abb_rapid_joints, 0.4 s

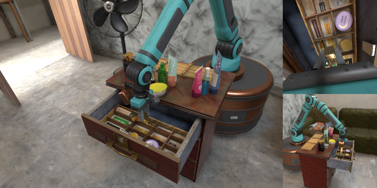R joints -4 31 100 1 49 77, 849 54 572, -1 1 -100, 96 27 0, 30. Camera 1217 555 1152, -47 -65 -59, -77 63 -8
MoveAbsJ [-3.8,30.9,100.1,0.9,49.0,77.3], vmax, fine, tool0;
g_MoveTo 30.3;

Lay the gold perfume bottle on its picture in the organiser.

MoveAbsJ [-4.2,31.7,100.1,-0.3,47.7,78.2], vmax, fine, tool0;
g_MoveTo 27.0;
